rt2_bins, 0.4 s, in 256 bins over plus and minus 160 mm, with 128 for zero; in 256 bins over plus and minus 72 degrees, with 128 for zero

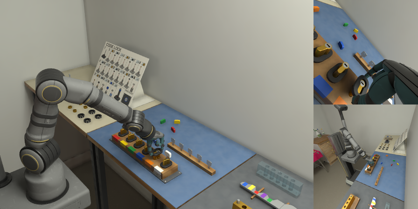R 468 -125 74, 2 -2 -100, 100 2 2, 30, tips 12 11 104, 12 70 105, 5 38 52. Base. Camera -201 -900 823, 58 67 -47, 76 -65 1

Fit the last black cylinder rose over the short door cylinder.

0 128 128 121 128 128 128 207 128 128 128 128 128 128 128 128 128 128 128 128
